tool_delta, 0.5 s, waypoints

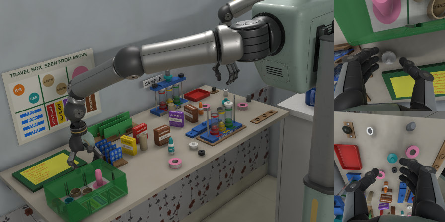R 230 719 1858, -1 100 0, 77 0 -64, 47, tips 0 -33 145, 23 31 146, 0 32 147, -23 31 147. L -350 824 1311, 3 100 1, -89 3 -46, 47, tips 0 33 145, 23 -31 146, 0 -32 147, -23 -31 147. Base. Camera 1759, -3 42 91, 100 6 0

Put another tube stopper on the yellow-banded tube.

R500500500500500500499t500500500i500500500m500500500r500500500 L500500511500500500499t500500500i500501500m500501500r500500500 B500500500
